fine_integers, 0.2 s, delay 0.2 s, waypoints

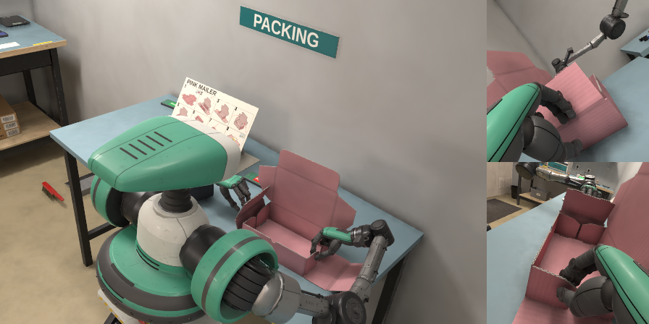R 481 -127 904, -38 24 -89, 2 97 25, 0, tips 19 43 123, 26 55 125, 7 54 125, -10 43 55, -22 41 51. L 451 182 929, 9 -64 -76, -10 75 -65, 29, tips 15 -24 125, 24 -68 125, 6 -68 125, -10 -40 66, -21 -39 59. Base. Camera -465 -665 1911, 62 57 -54, 71 -70 6
48094,-12730,90422,432,-27283,-3578,0,1880,4308,12268,2620,5456,12513,663,5422,12547,-1017,4276,5546,-2174,4143,5080,45075,18185,92898,-1867,28978,-10695,2936,1460,-2372,12472,2372,-6773,12485,588,-6844,12514,-987,-4008,6566,-2102,-3915,5940,0,0,0

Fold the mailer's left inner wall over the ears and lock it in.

47997,-12729,89339,158,-27140,-3551,0,1924,7208,10706,2011,3805,11731,476,3790,11524,-1007,4275,5565,-2109,4070,5169,46235,13261,93764,-1910,30121,-7452,3047,1458,-2324,12462,2367,-7019,12590,673,-6967,12520,-994,-3998,6564,-2138,-3916,5878,-60,94,-3
